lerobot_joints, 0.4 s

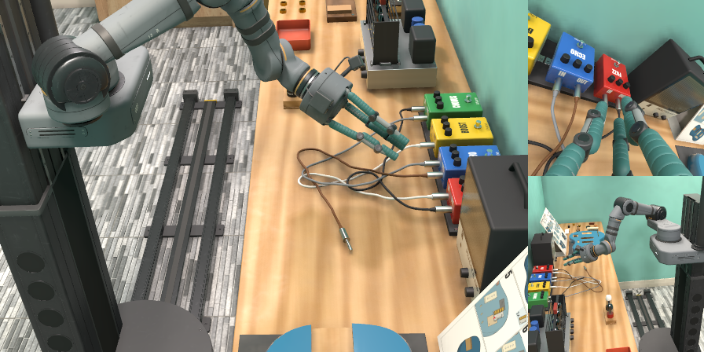R joints 76 -111 63 94 93 -65 88, 658 -52 123, 80 -42 -44, 35 -27 90, 25. Torso joints 798. Base. Camera 497 -1173 884, -7 80 -59, 100 4 -6
{"j1.pos": 76.1, "j2.pos": -110.7, "j3.pos": 63.4, "j4.pos": 93.7, "j5.pos": 92.9, "j6.pos": -65.2, "j7.pos": 87.6, "grip.pos": 19, "t1.pos": 798.0, "forward.pos": 0.0, "left.pos": 0.0, "turn_left.pos": 0.0}

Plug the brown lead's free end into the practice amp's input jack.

{"j1.pos": 70.8, "j2.pos": -109.5, "j3.pos": 60.4, "j4.pos": 94.5, "j5.pos": 118.3, "j6.pos": -70.9, "j7.pos": 85.0, "grip.pos": 19, "t1.pos": 798.0, "forward.pos": 0.0, "left.pos": 0.0, "turn_left.pos": 0.0}
